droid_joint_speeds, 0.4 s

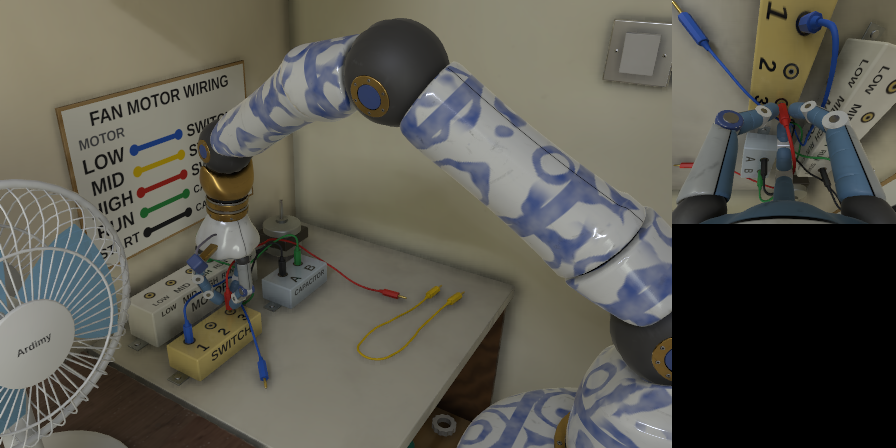R joints -11 49 -22 77 21 52 -1, 645 -30 70, 11 -2 -99, 96 -25 11, 15, tips 0 -15 147, 13 7 147, -14 8 147. Torso joints 526. Base. Camera 74 531 586, 49 -75 -45, -83 -55 0

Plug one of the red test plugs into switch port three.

[0.00, 0.00, 0.00, 0.00, 0.00, 0.00, 0.00, 1.00, 0.000, 0.000, 0.000, 0.000, 0.001, -0.001, 0.011, -0.008, 0.000, 0.000, 0.000, 0.000, 0.000]
